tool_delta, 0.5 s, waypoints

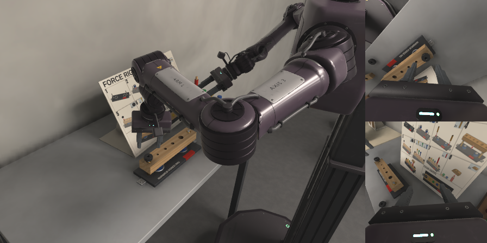R 105 526 1015, -80 58 -19, -23 0 97, 70. L -79 539 677, -11 98 18, -98 -8 -17, 49. Base. Camera 684, 3 55 83, 100 -5 0

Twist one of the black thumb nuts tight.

R500500500 L499500503502519434500 B500500500
